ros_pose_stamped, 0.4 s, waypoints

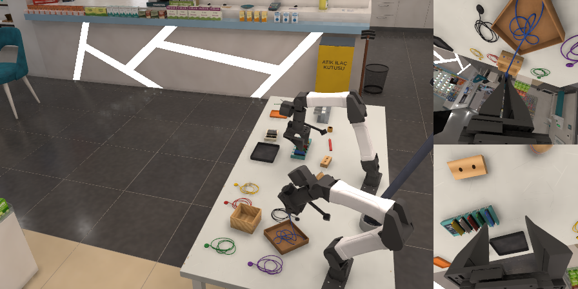R 397 -295 121, 6 -1 -100, -1 100 -1, 75. L 281 223 150, 67 -22 -71, 7 97 -23, 4. Camera -68 1299 1147, 44 -73 -53, -87 -49 -5
right_pose: {position: {x: 0.3968, y: -0.2953, z: 0.1211}, orientation: {x: -0.008, y: 1.000, z: -0.004, w: 0.029}}
right_gripper: {position: 0.0750}
left_pose: {position: {x: 0.2815, y: 0.2233, z: 0.1499}, orientation: {x: -0.009, y: 0.925, z: -0.123, w: 0.360}}
left_gripper: {position: 0.0041}

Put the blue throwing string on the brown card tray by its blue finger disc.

right_pose: {position: {x: 0.3969, y: -0.2952, z: 0.1211}, orientation: {x: -0.008, y: 1.000, z: -0.004, w: 0.029}}
left_pose: {position: {x: 0.2846, y: 0.2230, z: 0.0760}, orientation: {x: -0.010, y: 0.962, z: -0.089, w: 0.260}}
left_gripper: {position: 0.0000}
